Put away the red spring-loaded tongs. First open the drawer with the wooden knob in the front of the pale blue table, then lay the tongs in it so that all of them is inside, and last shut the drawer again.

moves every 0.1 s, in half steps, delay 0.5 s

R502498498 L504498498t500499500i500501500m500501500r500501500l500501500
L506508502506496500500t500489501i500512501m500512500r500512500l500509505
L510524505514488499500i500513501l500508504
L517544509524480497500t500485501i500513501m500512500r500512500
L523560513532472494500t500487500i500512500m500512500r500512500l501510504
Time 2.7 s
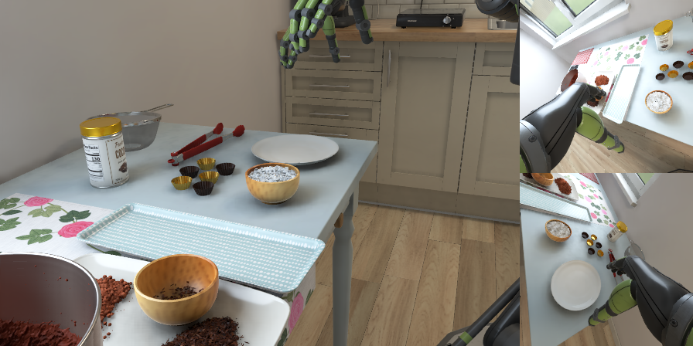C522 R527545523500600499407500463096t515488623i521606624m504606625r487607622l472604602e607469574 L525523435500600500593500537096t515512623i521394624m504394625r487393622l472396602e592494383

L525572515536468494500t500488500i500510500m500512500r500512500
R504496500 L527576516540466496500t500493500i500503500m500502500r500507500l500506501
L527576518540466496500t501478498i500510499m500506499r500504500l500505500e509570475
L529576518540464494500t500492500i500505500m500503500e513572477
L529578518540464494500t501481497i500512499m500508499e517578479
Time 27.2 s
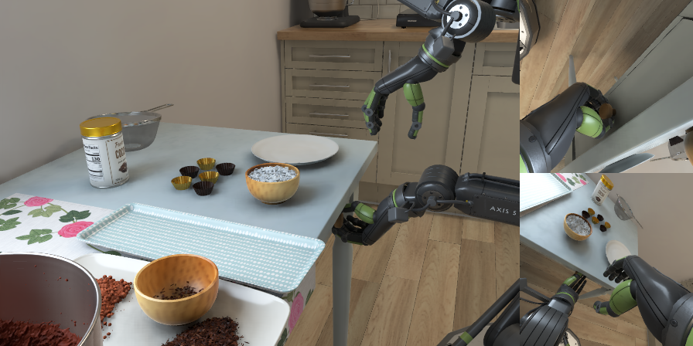C522 R558569466502600505412500547054t515512625i521582626m504581625r488582621l472584609e547492513 L532615472422500563500400500010t516464622i521438623m504441621r488436622l472434609e637588409

L498496498t504471486i500515495e497500486
L500496498t501486495i500507498e497500480
L502498496t500501500i500501500m500499500e497498482
L504498496t500503500i500498500m500497500r500497500l500497500e497498482
Lt500505500i500496500m500495500r500495500l500495500e497498482
L506496496t499517501i500484502m500487502r500489500l500487500
L508498496t499527502i500473502m500477503r500482500l499481500
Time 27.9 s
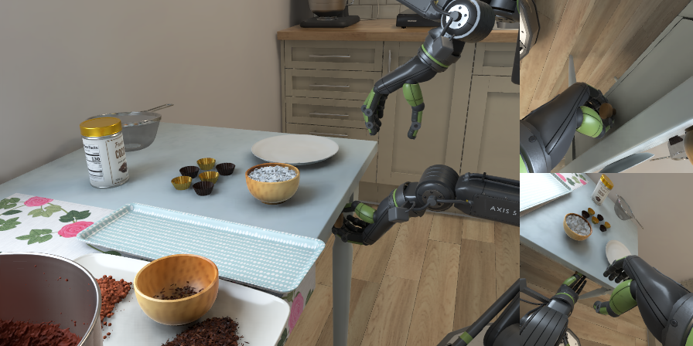C522 R558569466502600505412500547054t515512625i521582626m504581625r488582621l472584609e547492513 L532615472422500563500400500010t516464622i521437623m504441622r488436622l472434609e637588408

L508498498t499521502m500476503r500484500l500484500
L506494498t500516501i500492500m500487501r500489500
L508490498t500514500i500503500
L514488495t500515499m500501500
L523488491t499516499e528510506
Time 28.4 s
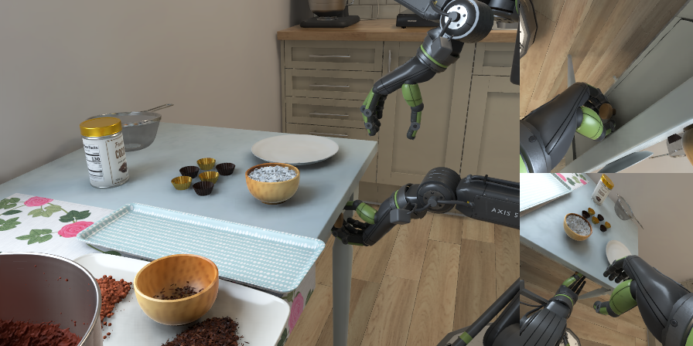C522 R558569466502600505412500547054t515512625i521582626m504581625r488582621l472584609e547492513 L533615472422498563501400499039t515478623i521421625m504427624r488425622l472421610e636588404

L535488486t499517498i500501500e547514511
L551488479t499518498e562516506
L564492472t499516498e568514492
L564496472
L557502475t500496501
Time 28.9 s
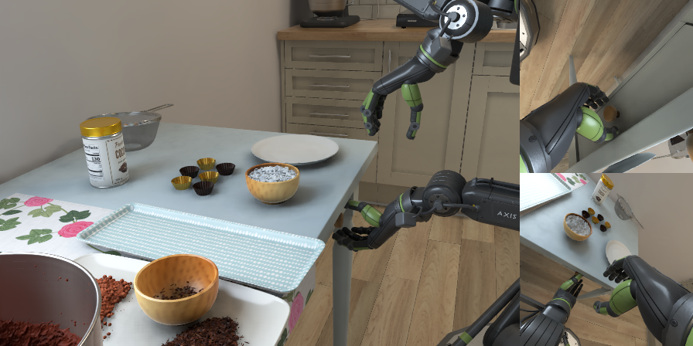C522 R557569466502600505412500547054t515512625i521582626m504581625r488582621l472584609e547492513 L536616470422498563501400499056t516485625i521414625m504414625r488415622l472412609e640589404

L541502484t500490501
L527502488t501490501
L514500495
L506498498
L502498500
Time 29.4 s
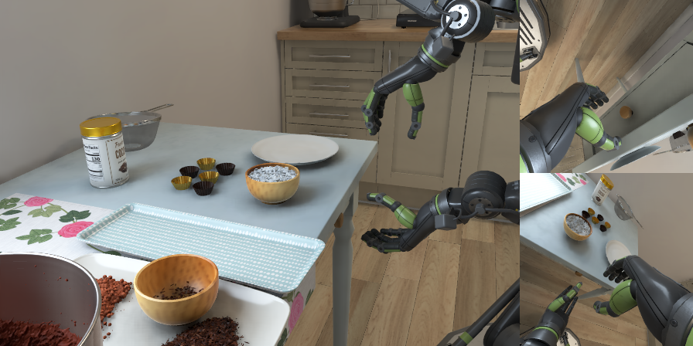C522 R558569466502600505412500547054t515512625i521582626m504581625r488582621l472584609e547492513 L551614464422498563502400499073t514502623i521414625m504415625r488414622l472412609e657592402

hold
hold
hold
hold
hold
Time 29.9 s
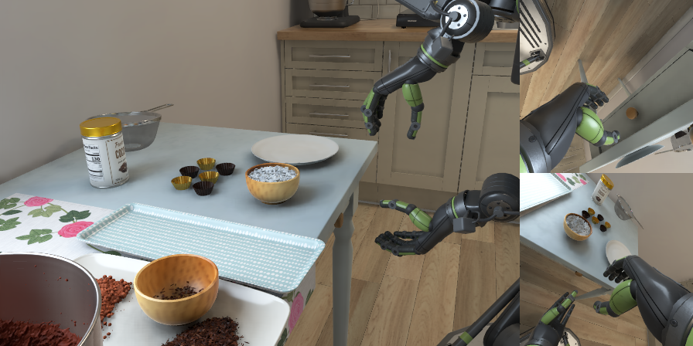C522 R558569466502600505412500547054t515512625i521582626m504581625r488582621l472584609e547492513 L555614462422498563502400499063t515493624i521414625m504415625r488414622l472412609e661592400

hold
hold
hold
hold
hold
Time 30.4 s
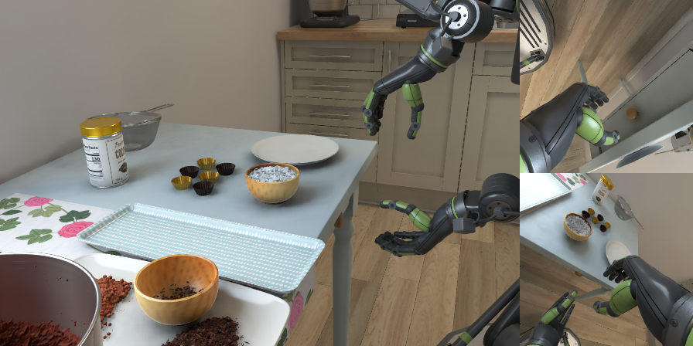C522 R558569466502600505412500547054t515512625i521582626m504581625r488582621l472584609e547492513 L555615462422498563502400499063t515492624i521414625m504415625r488414622l472412609e661592400

hold
hold
hold
hold
hold
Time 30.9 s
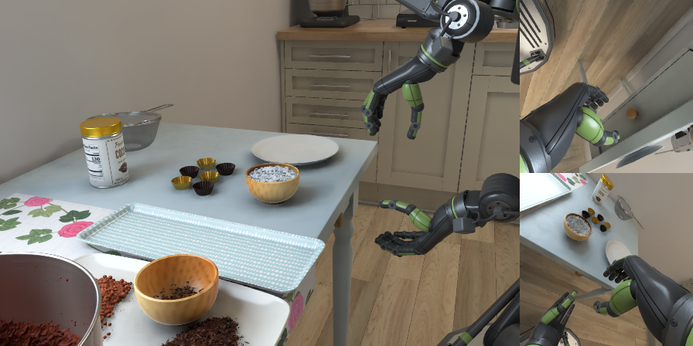C522 R558569466502600505412500547054t515512625i521582626m504581625r488582621l472584609e547492513 L555615462422498563502400499063t515492624i521414625m504415625r488414622l472412609e661592400

done
